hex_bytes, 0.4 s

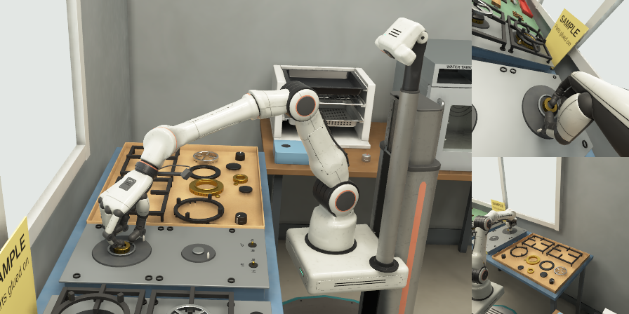R -265 815 1357, -6 100 -6, -64 -9 -76, 5, tips 24 47 154, 25 87 157, 9 61 97, -14 60 85, -31 57 77. Base. Camera 1676, 1 38 93, 100 -3 0

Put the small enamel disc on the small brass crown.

80280F72C800800800F598008008008008008008007FF81D8028008527F980F832800800800
